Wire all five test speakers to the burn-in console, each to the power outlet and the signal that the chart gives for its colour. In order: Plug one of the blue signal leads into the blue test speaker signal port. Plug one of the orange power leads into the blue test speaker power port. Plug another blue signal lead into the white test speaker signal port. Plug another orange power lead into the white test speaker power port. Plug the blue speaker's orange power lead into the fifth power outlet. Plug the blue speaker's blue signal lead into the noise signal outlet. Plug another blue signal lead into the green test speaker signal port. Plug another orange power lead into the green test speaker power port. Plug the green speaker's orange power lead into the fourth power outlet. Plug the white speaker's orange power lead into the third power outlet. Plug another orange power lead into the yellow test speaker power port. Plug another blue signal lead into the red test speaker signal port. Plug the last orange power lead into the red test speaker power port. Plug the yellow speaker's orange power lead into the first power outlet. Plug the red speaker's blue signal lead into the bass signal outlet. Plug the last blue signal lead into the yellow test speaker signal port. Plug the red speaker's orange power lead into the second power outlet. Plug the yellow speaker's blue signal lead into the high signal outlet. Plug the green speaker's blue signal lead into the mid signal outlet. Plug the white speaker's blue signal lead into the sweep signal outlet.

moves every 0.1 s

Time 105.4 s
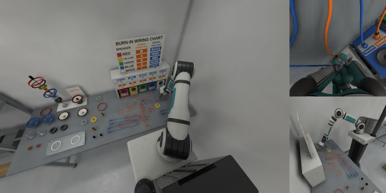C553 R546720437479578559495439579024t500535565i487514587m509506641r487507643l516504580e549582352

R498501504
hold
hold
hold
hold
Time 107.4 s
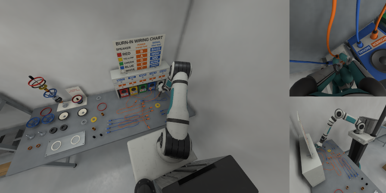C553 R543717444481578560483437576024t500536566i487514587m509505641r487507643l516504580e546582353

hold
R499498502
hold
hold
hold
R500499502
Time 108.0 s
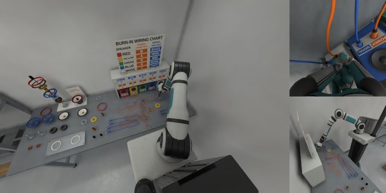C553 R542717445481578560483437576023t500535565i487514587m509504641r487505642l516504580e546582353

R500499503
R500499504
R500499503501499500500
R500500500503499502500
R501500498506500503500
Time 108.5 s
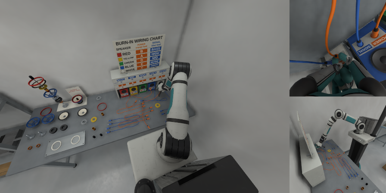C553 R543717446480576561483436575023t500536566i487514586m509503640r488504641l516504580e546583353

R501500498510500504500
R501500498512501503500
R501500498508501502500
hold
R500498499501500500500
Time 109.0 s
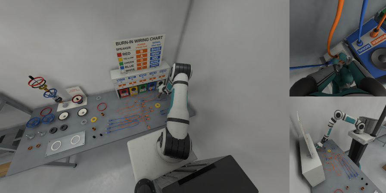C553 R543718445477567571487426566023t500535565i487514587m509504640r488505642l516504580e548586354

hold
R500498500
hold
Rm504507500r496507500
Rr497508500
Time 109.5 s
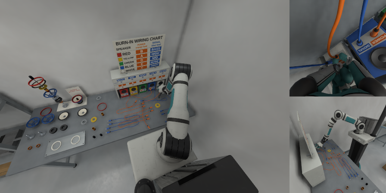C553 R543718445478566571487425565026t500536566i487514586m510505640r487507642l516504580e548586354

Rm503508500r497508500
Rm505510502r496508500
Rm502507505r500504503
Rt500497528m498502503r504501503
Rm495498502r506497501
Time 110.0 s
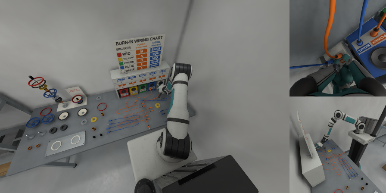C553 R543717445478566571487425565035t500535565i487514587m513515644r486516645l516504580e548586354

Rm496498502r504498502
Rm499500502r502500502
Rm500501502
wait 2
R502500496499499499500t500496528
R503501492498498498500
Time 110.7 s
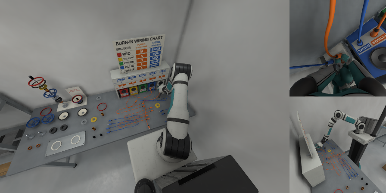C553 R543718445477567571486426566032t500535565i487514586m511515646r489515647l515504580e548585353

R505501490498498497500
R505501489497497496500t500498529
R505502489497497496500
R504502491497498497500
R502502495m499499500
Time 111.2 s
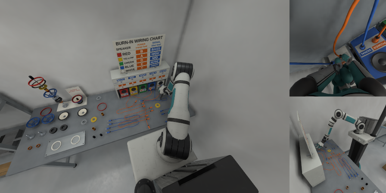C553 R546719440479572566479430568033t500536566i487514586m512515647r489515647l515504580e550583353

R501501500m498498500
R499501503m497497500
R498500505
Rm497500500
Rt500497528m498505500r501500500
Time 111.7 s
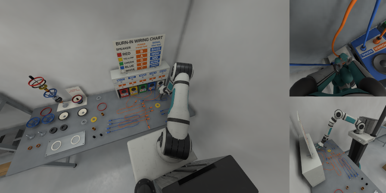C553 R545720441479572566478431569029t500535565i486514586m510510646r488515647l516504580e549584353

Rm498510501
Rm499514502r502500500
Rm492501501r506494500
Rm489495498r507492498
Rm488489495r506494498
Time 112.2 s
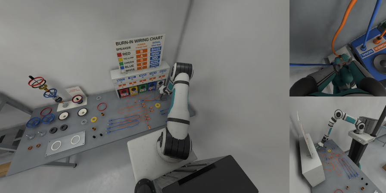C553 R545720441479572566478431569030t500536566i487514586m511514648r489512648l515504580e549584353

Rm488491494r506498498
R501500499500500500500t500496528m489494494r506501499
R501500499r506503499
Rt500497528
hold
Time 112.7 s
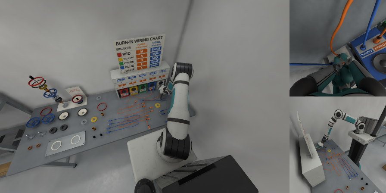C553 R545720441478572566478431568027t500534565i486514586m510511647r489511647l515504580e549584353

hold
hold
R500499501
R499497503
R499496505
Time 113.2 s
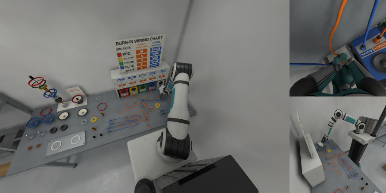C553 R545719442479572566478431569026t500535566i486514586m510509646r489510647l515504580e549584353

R498495507
R498495508
R498496508
R498496507
R498497505
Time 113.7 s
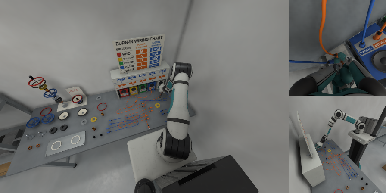C553 R544718445479572566478431569022t500534565i486514586m508502642r488511647l515503580e548584353

R499497503
R499497502
hold
hold
Rt500496528
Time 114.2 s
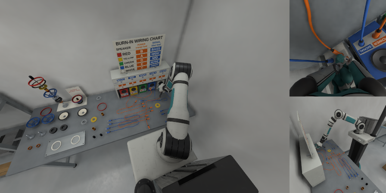C553 R544717446479572566478431569021t500535565i486513586m501504642r493514647l515503580e548584353

hold
hold
R501499497t500498529
R502500495
R502501493
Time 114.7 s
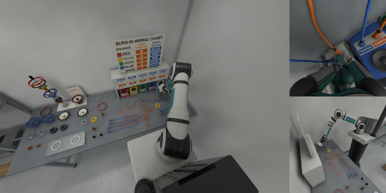C553 R544717445479572566478431569021t500535565i486514586m501504641r493515648l515503580e548584353

R502501491
R502501492
R502500494
R501500496t500496528
hold
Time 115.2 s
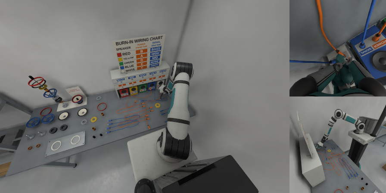C553 R545718442479572566478431569021t500535565i486514586m501504641r493515648l515503580e549583353

hold
Rt500498529m508507505r493505500
Rm506506501
Rm506506501r493505500
Rm506506500r494506499
Rm507508502
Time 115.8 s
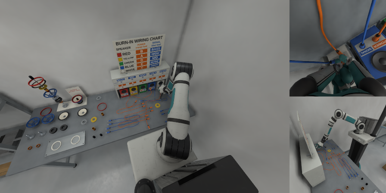C553 R545718442479572566478431569033t500536566i486514586m507511643r486520647l515503580e549583353

Rm507510503
Rm507510503r499502500
hold
Rt500497528
hold
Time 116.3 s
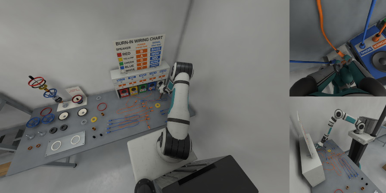C553 R545718442479572566478431569045t500535565i486514586m516523647r483523646l515503580e549583353

hold
R500495499
R500492499
R500491499
R500492499
R500494499t500496528
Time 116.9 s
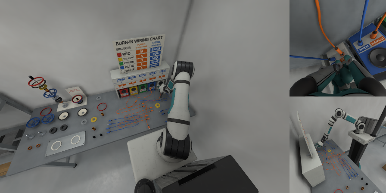C553 R545715442479572566478431569045t500536566i486513586m516523647r483523646l515503580e549581352

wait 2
Rt500498529
hold
R500502499502499501500
R500505498504499502500
R500508497506499502500
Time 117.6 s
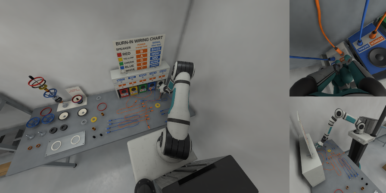C553 R545716442477570568478429567045t500536566i486514586m516523647r483523646l515503580e550582352

R500511496508499502500
R500511497508500502500
R500510498506500502500
R499508501t500497528
R499507502501500500500
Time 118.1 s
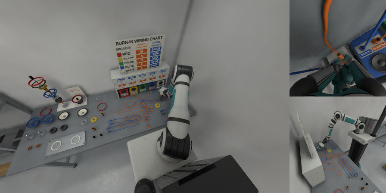C553 R545722441474562574480421559045t500535565i486514586m516523647r483523646l515503580e552589354

R499504503
R499503501
hold
hold
hold
R500499499t500496528m495493501r505493501
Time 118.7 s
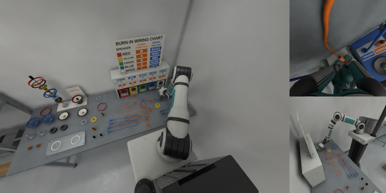C553 R544723442475562575480421558045t500535565i486514586m516523647r483523646l515503580e551591355

Rm492489497r507490497
Rm492489496r508489496
Rt500498529m491487493r509488493
Rm489487490r510489492
Rm487489490r512490492
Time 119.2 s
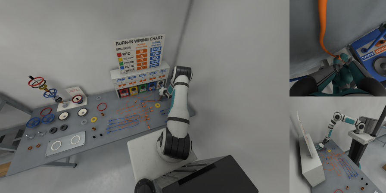C553 R544723442475562575480421558025t500535565i486514586m511507642r488508642l515503580e551591355

Rm484492489r515493491
Rm482495489r518496492
Rm482495490
Rm482496491
hold
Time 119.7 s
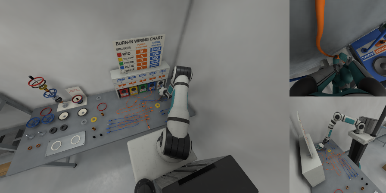C553 R544723442475562575480421558022t500535565i486514586m510504640r489506642l515503580e551591355

hold
R500496499497502500500
R500493499492503501500
R499489499487505502500
R499487498483507502500
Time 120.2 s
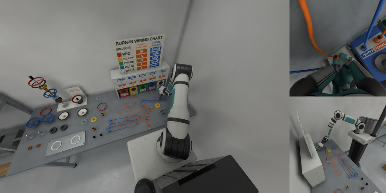C553 R544721442477571567485430570023t500536566i486514586m510503640r489506642l515503580e550587354

R500487498485507501500
R501490499490505499500
R501495499495503499500
R500498499
R499499499499500500500
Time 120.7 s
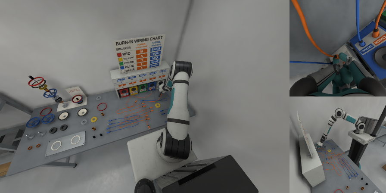C553 R545718442482579558490440579022t500535565i486514586m509503640r489506642l515503580e547581352

hold
R500499499
hold
R498499500500503502500
R496498501500505504500
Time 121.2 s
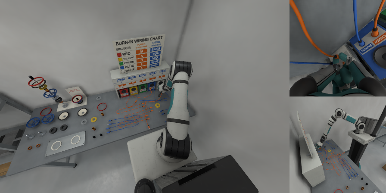C553 R544718442482579558493440580023t500536566i486514586m509503640r489506642l515503580e547581352

R496498503500504504500
R497498504
R498499504
R498499504
R498498505
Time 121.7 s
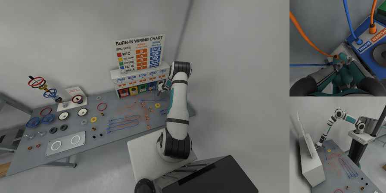C553 R543717445481579559497440580022t500535565i486514586m509503640r489506642l515503580e546582353

R498498504
R499498502
R499498501
hold
hold
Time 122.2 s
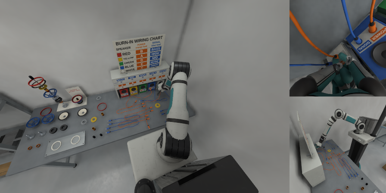C553 R542717445481579558497440580023t500536566i486513586m509503640r488505641l515503580e545583353

hold
R499498502
R499498504
R499498505
R499498505
R499498505
